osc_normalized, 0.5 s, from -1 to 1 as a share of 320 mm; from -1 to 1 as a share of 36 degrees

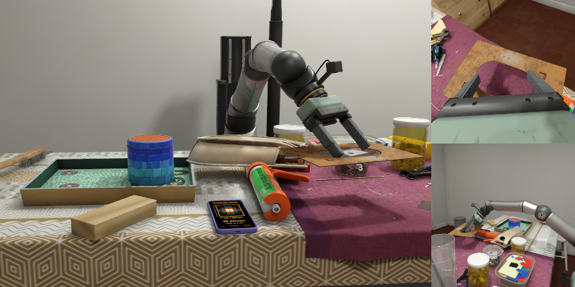R 843 103 885, 54 47 -70, 65 -76 0, 106. Base. Camera 1712 -259 1070, -98 10 -19, 10 100 0

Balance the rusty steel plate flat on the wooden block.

[0.000, 0.000, 0.000, 0.000, 0.000, 0.000, -1.00, -0.003, -0.296, -0.002]
